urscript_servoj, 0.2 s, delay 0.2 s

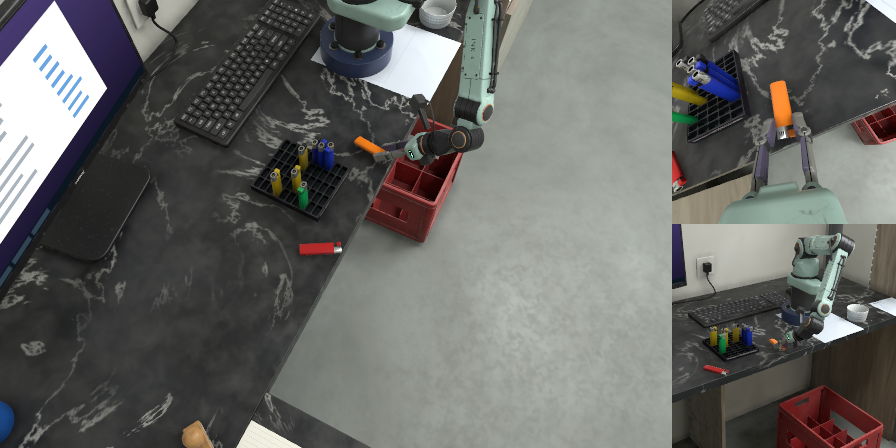R joints -74 68 -30 90 1 65 -25, 255 188 33, 1 -74 -68, -97 16 -18, 22. Camera 905 399 991, -42 -21 -88, -45 89 0
servoj([-1.2861, 1.1861, -0.5182, 1.5711, 0.0134, 1.1378, -0.4413])
rq_move(194)

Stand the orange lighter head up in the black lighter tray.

servoj([-1.2407, 1.0986, -0.5181, 1.5744, 0.2124, 1.1425, 0.1117])
rq_move(252)
